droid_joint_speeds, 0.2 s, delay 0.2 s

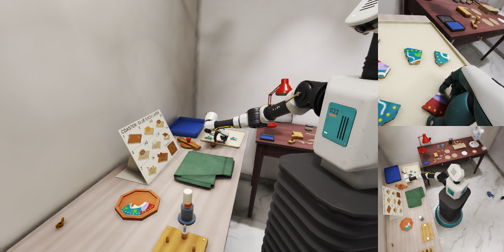R joints 7 58 43 28 -89 145, 134 -791 19, 2 -26 -97, -100 -9 0, 34, tips 15 13 125, 15 81 126, 6 43 75, -10 40 66, -21 39 60. Torso joints 351. Base. Camera 591 458 588, -17 -93 -34, -98 17 4

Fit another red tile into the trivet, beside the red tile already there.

[-0.10, 0.03, 0.10, 0.08, -0.03, 0.06, 0.65, 0.000, 0.000, 0.000, 0.000, 0.000, 0.000, 0.000, 0.000, 0.000, 0.000, 0.000, 0.000, 0.000, 0.000, 0.000, 0.000, 0.000, 0.000, 0.00]
